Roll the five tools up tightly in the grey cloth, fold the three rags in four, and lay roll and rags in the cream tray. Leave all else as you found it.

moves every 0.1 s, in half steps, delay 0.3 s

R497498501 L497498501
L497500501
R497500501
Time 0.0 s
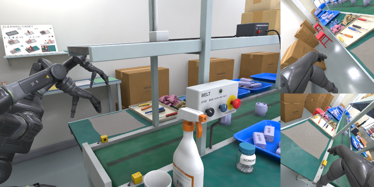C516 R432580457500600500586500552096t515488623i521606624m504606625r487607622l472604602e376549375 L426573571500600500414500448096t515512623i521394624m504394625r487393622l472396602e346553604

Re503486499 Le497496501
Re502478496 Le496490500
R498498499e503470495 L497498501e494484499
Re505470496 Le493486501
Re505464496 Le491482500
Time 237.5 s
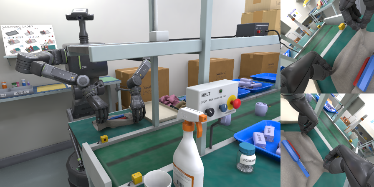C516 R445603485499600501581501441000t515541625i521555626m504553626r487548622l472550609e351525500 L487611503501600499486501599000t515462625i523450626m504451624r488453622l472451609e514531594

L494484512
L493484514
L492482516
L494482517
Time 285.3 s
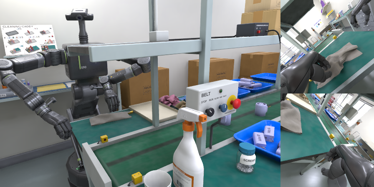C516 R399614467515599496594484471030t515524624i521569626m504569625r488570622l472572609e311533510 L448609536513594468464535587008t515465625i521441626m504441625r487441622l472438609e505545586

L500514500495496497500
L500510500
Lt500501500
R501498503 L502504501498500499500
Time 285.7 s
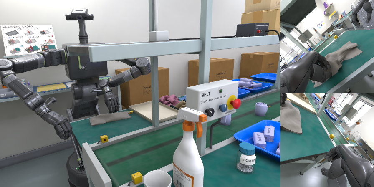C516 R399614467515599496594484471030t515524624i521569626m504569625r488570622l472572609e311533510 L448613536516592464463539584008t515464625i521441626m504441625r487441622l472438609e503549585

hold
Lt500503500
hold
Lt500504501
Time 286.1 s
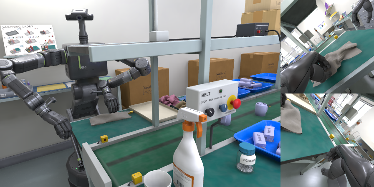C516 R399614467515599496594484471030t515524624i521569626m504569625r488570622l472572609e311533510 L447613536517591463463540584007t515463624i521441626m504441625r487441622l472438609e503549585

hold
L502502501505500503500t501511501i500494500m500494500r500494500l500494500
L502500501512500506500t501519501i500488500m500488500r500488500l500490500
L501500503516500508500t501523501i500488500m500488500r500488500l500490500
L500500504517500506500t500524501i500491500l501492500
L499502506515500505500t500522501i500494500
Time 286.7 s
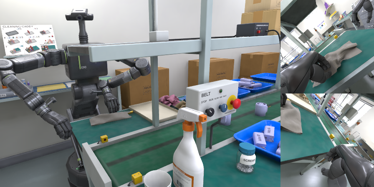C516 R399614467515599496594484471030t515524624i521569626m504569625r488570622l472572609e311533510 L448613535515593466462537585015t515466623i521436625m504436625r487435622l472433609e503549585

L498504508513500505500t500520501i500494500l500498500e504488500
L498504508511500505500t499518501e503488499
L498504508511500505500i500496501e503492499
L500506509510500503500t499502501i500500501m500501500r500504500l500505500
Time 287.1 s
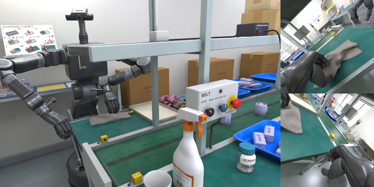C516 R399614467515599496594484471030t515524624i521569626m504569625r488570622l472572609e311533510 L447613536511596476461527588034t516478623i521429625m504428625r487428622l473425609e505546586

L500506509508502502500t500492500i500503500m500502500r500505500l500506500
L498504508505502503500t500488499i500506499m500503499
Lt500489499r500503500
L502502501t500494499m500502499r500503500l500502500
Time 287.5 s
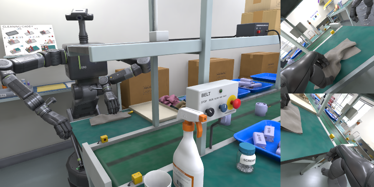C516 R399614467515599496594484471030t515524624i521569626m504569625r488570622l472572609e311533510 L447613537509598482460520589035t516479623i521428625m504429625r487431622l472429609e505544585

Lt500499500m500502500r500503500l500503500
Lt499502501r500503500
Lt499503502i500499501r500501500
L501498503502500501500t499508502i500495501m500496501r500495500l500495501
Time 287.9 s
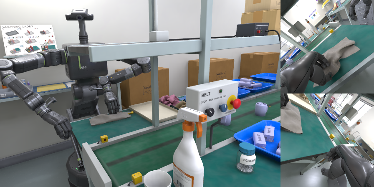C516 R399614467515599496594484471030t515524624i521569626m504569625r488570622l472572609e311533510 L447614537508598483460519590022t516469622i521434624m504432624r487435622l472432609e506545586

L501498503504500502500t499517501i500487501m500487501r500488501l500487501
L501500503505500503500t499522501i500482500m500482501r500483500l500483500
Lt500521501i500483500m500484500l500483499
L502502501504500500500t500520500i500486499m500488499r500488499l501490499
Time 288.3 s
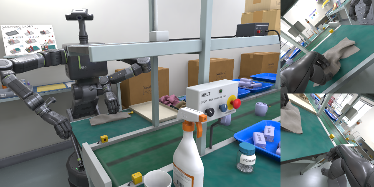C516 R399614467515599496594484471030t515524624i521569626m504569625r488570622l472572609e311533510 L447613537507598484460518590029t515473624i521429625m504428625r487431622l472428610e506544586

L502504501504500500500t500517499i501491499m500496499l501495499
L501504503504500502500t500516499m501500500
L503504504504500502500t500513499m500502501
Li500499501
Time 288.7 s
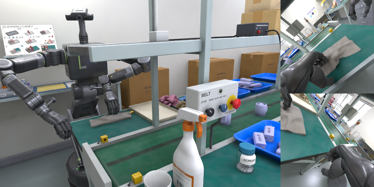C516 R399614467515599496594484471030t515524624i521569626m504569625r488570622l472572609e311533510 L447613537506599487460515590063t515490624i521412625m504411625r487414622l473412609e506543586

L501504503502500501500i500500501
Lt500503500i500501501
Lt500501500i500502500
Lt500499501
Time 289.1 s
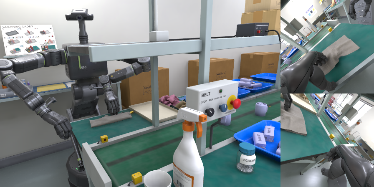C516 R399614467515599496594484471030t515524624i521569626m504569625r488570622l472572609e311533510 L447613537505599489460512591073t515500623i521410625m504413626r487413622l473411609e507543586

Lt500498501i500502500
Lt500497501
L503500504t500506500i500493500m500492500r500492500l500494498
L503496504t500513499i500487500m500486500r500486500l500489496
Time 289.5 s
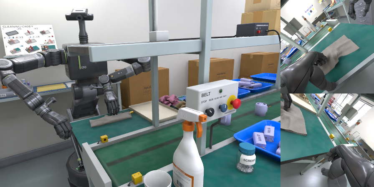C516 R399614467515599496594484471030t515524624i521569626m504569625r488570622l472572609e311533510 L446613537504599489460512591071t515499624i521412625m504413626r487413622l473411609e507543586

L503488504t500518497i500485500m500484500l500488495
L501480503t500508498i500489498r500491500l499492496
L501476503t501500500i499494498r500494500
L499476502t500497501i500499499
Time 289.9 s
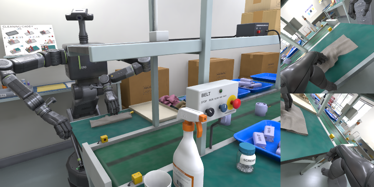C516 R399614467515599496594484471030t515524624i521569626m504569625r488570622l472572609e311533510 L447612537505599489460512591095t515511623i521400626m504400626r487401622l473402605e507543586

L502476496502498501500e499480493
L505476487503496499500i500497499
L505478478504494502500
L506480474504492502500
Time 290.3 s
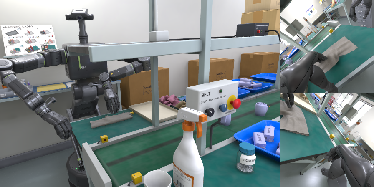C516 R399614467515599496594484471030t515524624i521569626m504569625r488570622l472572609e311533510 L447608537505599489459512591096t515511623i521399626m504396626r487395622l472397603e507540586

L507480472505492503500
L508480471505494503500
L508482471505494503500
L511486470504494502500
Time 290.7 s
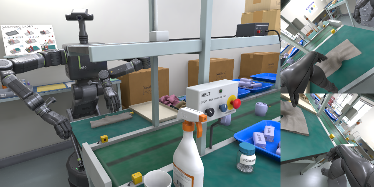C516 R399614467515599496594484471030t515524624i521569626m504569625r488570622l472572609e311533510 L448604532504600493455508589096t515511623i521398625m504396626r487395622l472397603e507537584

L515492471504494502500e496490495
L517496471503496504500e497488496
L519500472503496504500
L519502472504496502500
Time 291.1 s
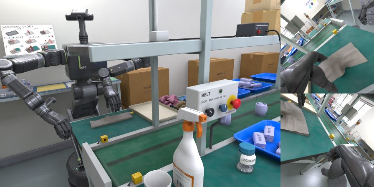C516 R399614467515599496594484471030t515524624i521569626m504569625r488570622l472572609e311533510 L450602526503600496451505587096t515511623i521398625m504396626r487395622l472397603e506535583

L517500475504498502500
L513500480504498502500
L509500487
L505500496
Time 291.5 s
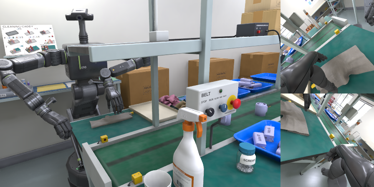C516 R399614467515599496594484471030t515524624i521569626m504569625r488570622l472572609e311533510 L453602520501600499449501586096t515511623i521398625m504396626r487395622l472397603e506534583

hold
hold
hold
Rt500499500i500502500
